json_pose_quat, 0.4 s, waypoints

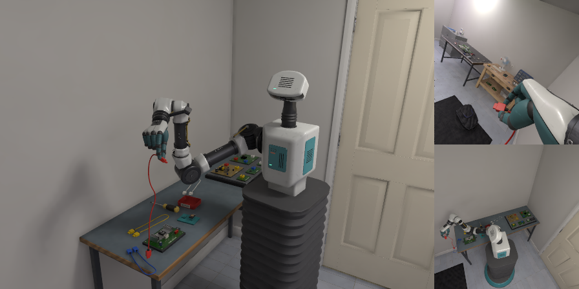R 539 -205 503, 25 33 -91, 80 46 38, 6, tips 17 32 124, 15 62 125, 6 45 62, -10 44 55, -22 43 50. Base. Camera 1200 617 888, -72 -62 -31, -65 76 1
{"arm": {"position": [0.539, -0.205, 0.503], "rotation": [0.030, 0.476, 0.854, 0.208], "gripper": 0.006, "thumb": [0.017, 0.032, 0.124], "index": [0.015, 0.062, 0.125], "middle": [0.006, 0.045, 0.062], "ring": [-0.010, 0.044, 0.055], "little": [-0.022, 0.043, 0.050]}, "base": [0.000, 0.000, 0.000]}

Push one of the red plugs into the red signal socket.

{"arm": {"position": [0.532, -0.208, 0.506], "rotation": [0.032, 0.476, 0.853, 0.210], "gripper": 0.000, "thumb": [0.017, 0.046, 0.120], "index": [0.018, 0.048, 0.120], "middle": [0.006, 0.044, 0.063], "ring": [-0.010, 0.043, 0.055], "little": [-0.022, 0.042, 0.050]}, "base": [-0.070, -0.016, -0.202]}
